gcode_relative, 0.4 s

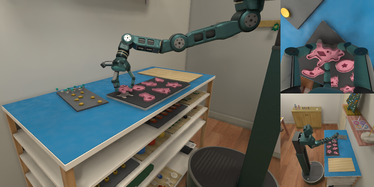R 520 448 834, 0 0 -100, 20 -98 0, 69, tips 0 -42 152, 36 21 152, -39 22 152. Base. Camera -126 1043 1115, 61 -71 -34, -76 -65 -1

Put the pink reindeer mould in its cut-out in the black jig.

G91 G1 X-0.1 Y0.4 Z-1.9 A0.0 B0.0 C0.0 S54.4
M100 (middle) 0.0 0.0 0.5
